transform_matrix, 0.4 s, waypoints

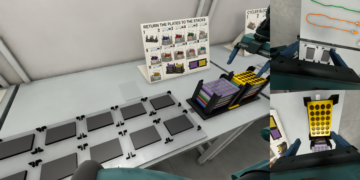R 394 -592 151, 1 0 -100, -98 -22 -1, 104. L 290 436 164, -2 1 -100, 100 0 -2, 104. Base. Head -18 43. Camera 108 -26 440, 70 -23 -68, -31 -95 0
right matrix: 0.217 -0.976 0.005 0.394 -0.976 -0.217 0.002 -0.592 0.000 -0.005 -1.000 0.151; gripper: 0.104
left matrix: -0.004 1.000 -0.016 0.290 1.000 0.004 0.012 0.436 0.012 -0.016 -1.000 0.164; gripper: 0.104
base: 0.000 0.000 0.000
head: -0.314 0.749

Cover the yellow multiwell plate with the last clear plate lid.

right matrix: 0.589 -0.808 -0.001 0.451 -0.808 -0.589 0.006 -0.455 -0.006 -0.003 -1.000 0.163
left matrix: -0.004 1.000 -0.017 0.290 1.000 0.004 0.011 0.436 0.011 -0.016 -1.000 0.164
